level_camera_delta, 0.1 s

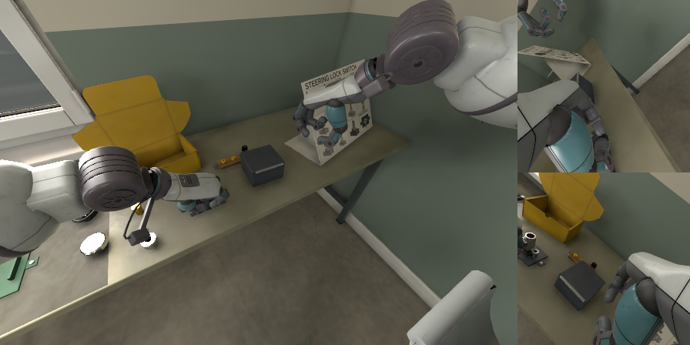R 144 282 402, 0 100 0, -66 -1 75, 13, tips 24 35 133, 26 82 135, 9 54 92. L -140 435 299, -5 97 24, -87 8 -49, 0, tips 24 -44 133, 28 -69 135, 9 -56 79. Base. Camera 484, 0 71 70, 100 0 0

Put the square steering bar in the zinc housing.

R500500500t500499500i500500500m500500500 L499500504501499500500t501496498i501503499m500501501 B500500500
